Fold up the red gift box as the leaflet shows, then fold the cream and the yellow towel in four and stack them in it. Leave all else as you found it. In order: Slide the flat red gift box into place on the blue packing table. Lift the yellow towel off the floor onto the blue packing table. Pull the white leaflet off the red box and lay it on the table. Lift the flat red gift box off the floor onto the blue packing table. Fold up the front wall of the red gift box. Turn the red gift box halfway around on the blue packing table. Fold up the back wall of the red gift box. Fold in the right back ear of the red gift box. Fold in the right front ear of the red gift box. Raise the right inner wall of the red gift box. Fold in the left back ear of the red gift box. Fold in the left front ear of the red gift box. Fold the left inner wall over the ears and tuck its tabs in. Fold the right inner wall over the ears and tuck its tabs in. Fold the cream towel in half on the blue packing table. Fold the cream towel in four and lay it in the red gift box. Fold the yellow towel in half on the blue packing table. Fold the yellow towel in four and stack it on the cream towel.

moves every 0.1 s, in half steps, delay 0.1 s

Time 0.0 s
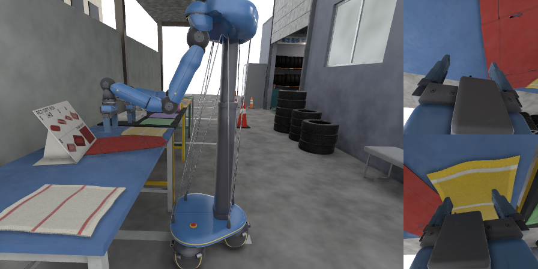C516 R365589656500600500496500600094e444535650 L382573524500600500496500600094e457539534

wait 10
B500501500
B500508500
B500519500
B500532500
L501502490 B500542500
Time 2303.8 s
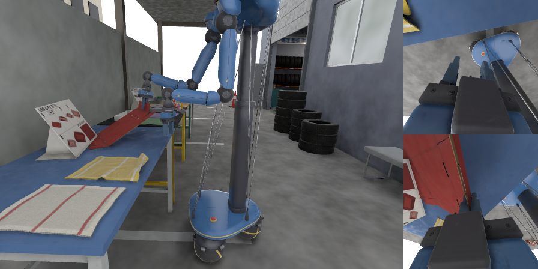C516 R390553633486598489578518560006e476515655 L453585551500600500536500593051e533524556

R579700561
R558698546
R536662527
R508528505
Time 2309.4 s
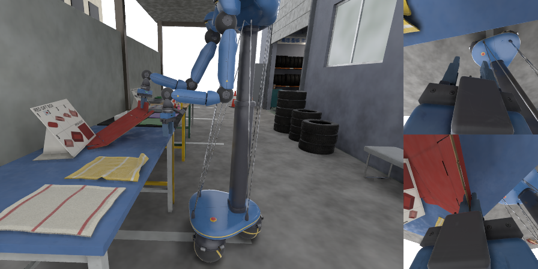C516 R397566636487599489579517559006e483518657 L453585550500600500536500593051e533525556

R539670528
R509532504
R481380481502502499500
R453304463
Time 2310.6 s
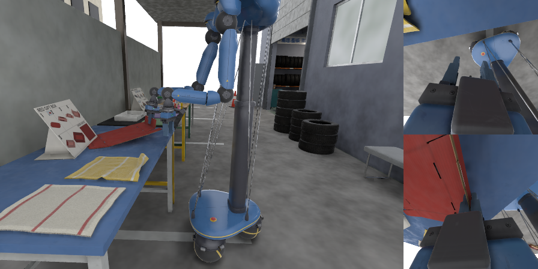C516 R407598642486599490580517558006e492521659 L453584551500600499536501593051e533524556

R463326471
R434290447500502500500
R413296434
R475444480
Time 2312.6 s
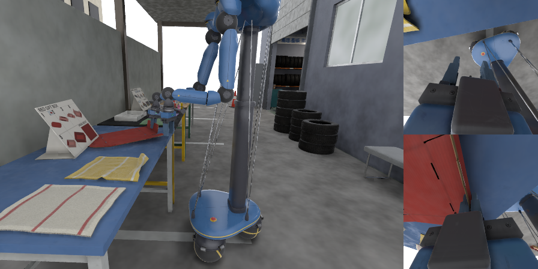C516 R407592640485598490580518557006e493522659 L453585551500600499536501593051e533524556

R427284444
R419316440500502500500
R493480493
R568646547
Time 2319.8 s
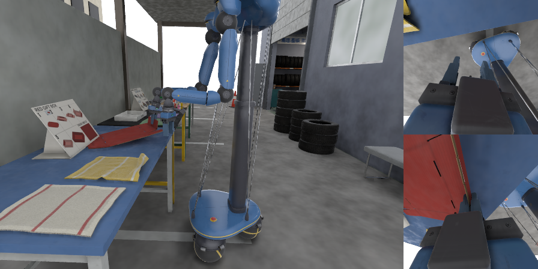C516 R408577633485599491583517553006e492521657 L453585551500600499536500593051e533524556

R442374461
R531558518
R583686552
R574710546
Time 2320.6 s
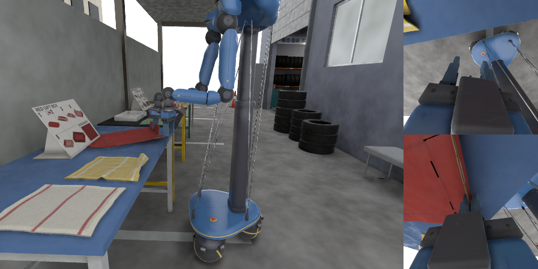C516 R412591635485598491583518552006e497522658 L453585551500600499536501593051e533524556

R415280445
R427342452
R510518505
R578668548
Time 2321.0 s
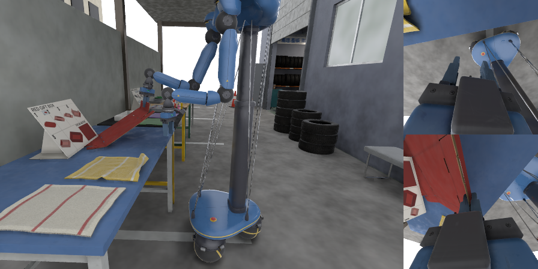C516 R399556626485598490584518552006e485519654 L453585550500600500536500593051e533524556

R579712550
R556700533500502500500
R521580510
R485416488
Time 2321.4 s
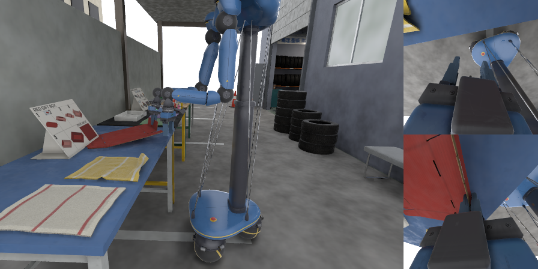C516 R412595634485598491584518552006e497523658 L453584551500600499536501593051e533524556

R455314470
R423284449
R416314446
R493480493
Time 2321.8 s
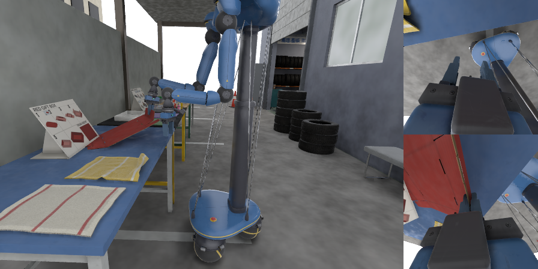C516 R401559627485598491584518551006e482517653 L453585551500600500536500593051e533524556

R570648543
R583710552
R560706535
R530612517500502500500
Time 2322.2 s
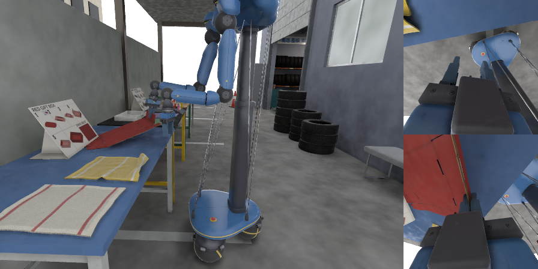C516 R411587633485598491584518551006e497523658 L453585551500600499536500593051e533524556

R494446494
R462330474
R430288452
R408294440
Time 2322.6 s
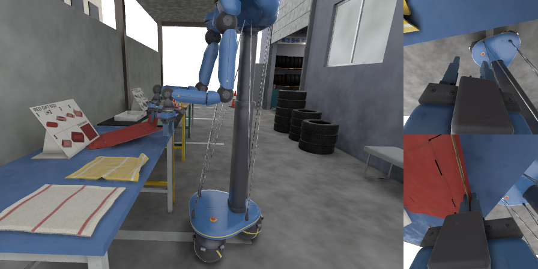C516 R408573630485598491584517551006e490521655 L453585551500600500536500593051e533524556

R475444483
R562624539
R585708552
R564708538
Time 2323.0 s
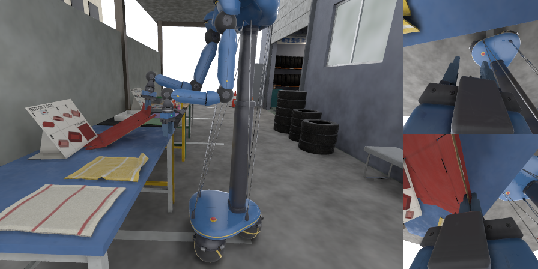C516 R408574630485599492584517551006e496522657 L452585550500600500536500593051e533525556

R541672524500502500500
R522594512
R507528503
hold
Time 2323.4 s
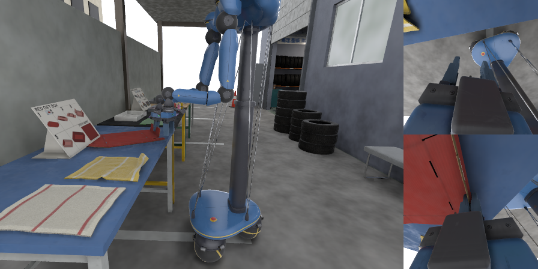C516 R415602634484598491584518550006e499523658 L453585551500600499536500593051e533524556

hold
hold
R485414491
R468326480
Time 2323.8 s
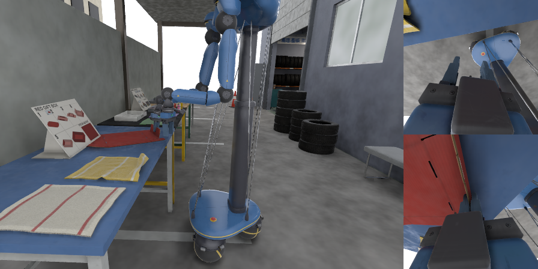C516 R415601634485599491585517550006e499523658 L453585551500600499536500593051e533525556

R446288463
R411280442
R432360456
R521542510
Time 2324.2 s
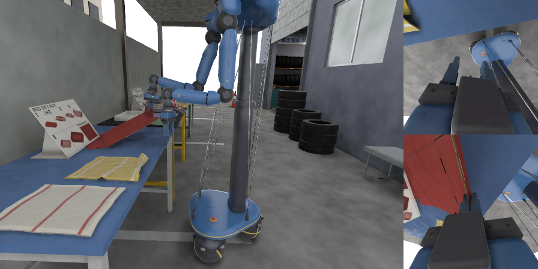C516 R401556625485598491585518550006e483518652 L453585551500600499536500593051e533524556

R580680548501502502500
R577714546
R553692531
R517552508
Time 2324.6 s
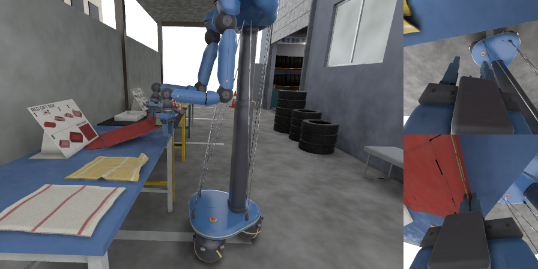C516 R413591632485598491585518550006e499523658 L453585551500600499536500593051e533524556

R481390486
R447304465
R413280444
R425342453
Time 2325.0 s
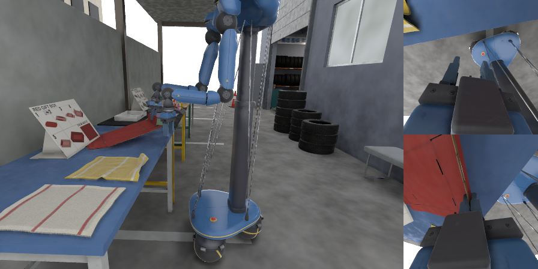C516 R407568628485598492585517549006e488520654 L453585551500600500536500593051e533524556

R509512504
R578660545
R582712547
R558706532
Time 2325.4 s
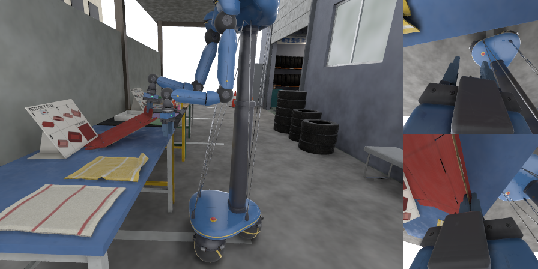C516 R410578629485599492585517549006e498523657 L453585550500600500536500593051e533525556

R524586511500502500500
R486418490
R453314471
R418282450
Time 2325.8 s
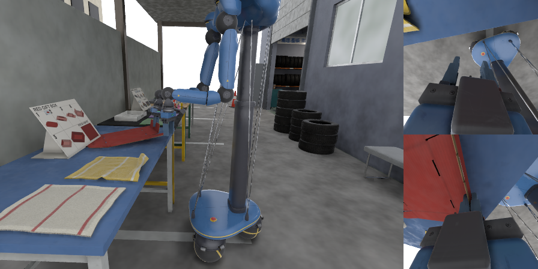C516 R414588631484598491585518549006e500523658 L453585551500600499536501593051e533524556

R415314448
R489474490
R570640539
R585710548
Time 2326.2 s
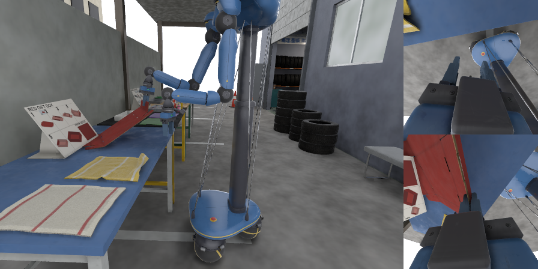C516 R403558624486599491586517549006e485519653 L453585550500600500536500593051e533524556

R563712536
R531616516
R494450494
R461330475
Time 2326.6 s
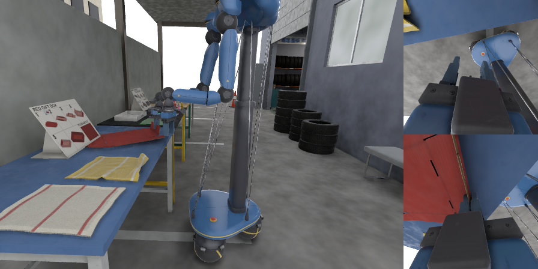C516 R416594631485598492586518549006e500523658 L453584551500600499536501593051e533524556

R426286454501502497500
R407294443
R471440480500502500500
R559616534
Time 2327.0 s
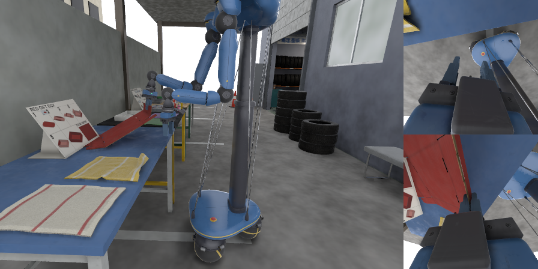C516 R402556623486599492586517548006e484518652 L453585551500600500536500593051e533524556

R589704550
R567712538
R538646519
R500480496
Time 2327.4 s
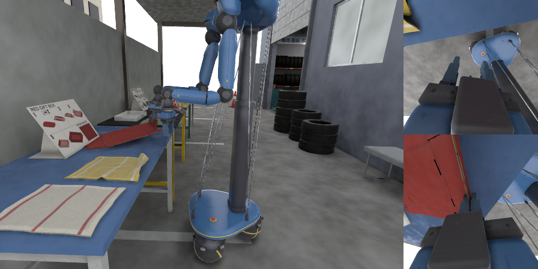C516 R416595631485599492586517548006e500523658 L454584551500600499536501593051e533524556

R467342478
R431288458
R404286442
R457412473
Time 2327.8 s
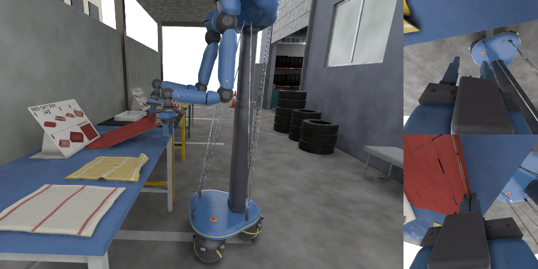C516 R406562624485598492586517548006e485519652 L453585551500600500536500593051e533524556

R550590527
R589694550
R572712539
R546672523500502500500
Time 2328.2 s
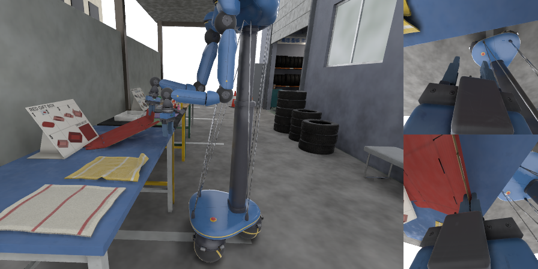C516 R413582628485599492586517548006e499523658 L453585551500600500536500593051e533524556

R507514500
R472360482
R436292462
R405282444
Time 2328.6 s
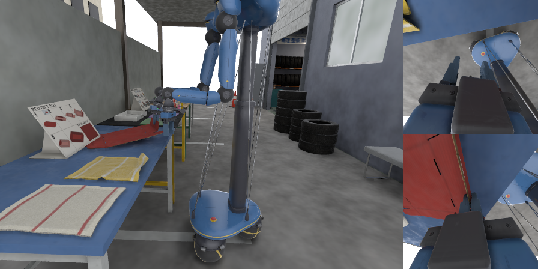C516 R413577627485599492586517547006e495522656 L453585551500600499536500593051e533524556

R441378464
R531556516
R585680548
R577710543
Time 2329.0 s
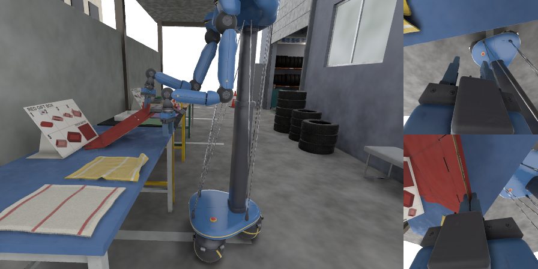C516 R409569625486599493587516547006e496522656 L452585550500600500536500593051e533525556

R552690526498502501500
R515550505
R479384485
R443298465
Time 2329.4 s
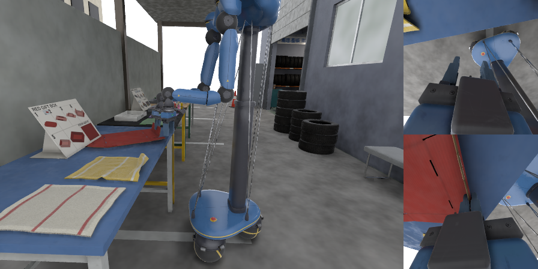C516 R418595629484598492587518547006e502523658 L454585551500600499536501593051e533524556

R410282448
R426346457
R512516504
R579660542
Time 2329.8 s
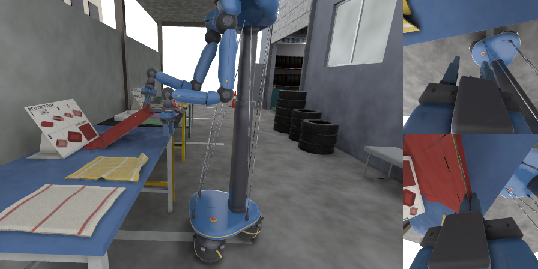C516 R403556621485598491587518546006e488520653 L453585550500600500536500593051e533524556

R583710545
R558706532500502500500
R523582509
R484410489
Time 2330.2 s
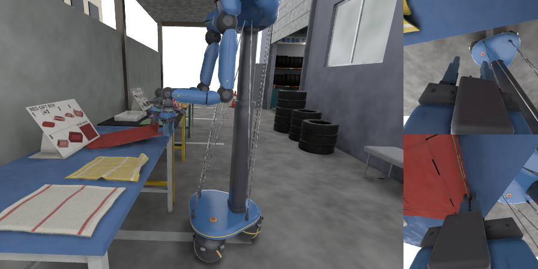C516 R419597629485599492587517546006e502523658 L454584551500600499536501593051e533524556

R450308470
R418284453
R415322452
R491480494
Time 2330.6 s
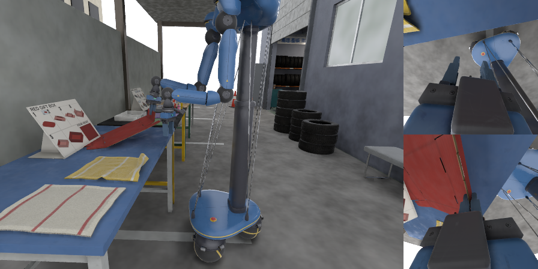C516 R406558621485598492587517546006e485518651 L453585551500600500536500593051e533524556

R571640538
R586708545
R562712534499502503500
R539664520
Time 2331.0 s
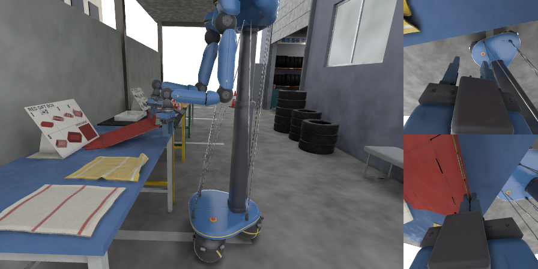C516 R416587627485599492587517546006e501523658 L453585551500600499536500593051e533524556

R517578508
hold
R502504499
hold
